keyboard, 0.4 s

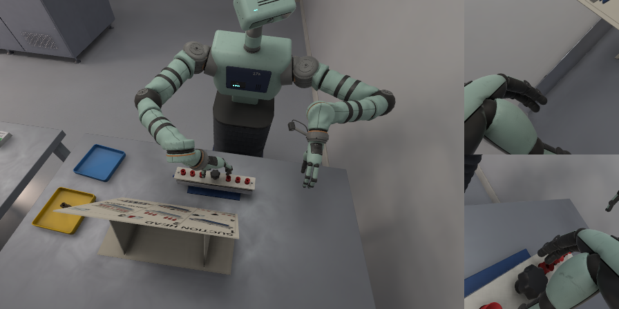R -21 653 384, 0 100 0, 98 0 22, 71, tips 12 -2 105, 20 81 106, 5 81 105. L 265 582 338, -6 93 -37, 12 38 92, 60, tips 12 -3 105, 20 -76 105, 5 -76 106. Base. Camera 1611, 5 81 58, 100 -6 0

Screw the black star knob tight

R> a1 f1 s1 L> x1
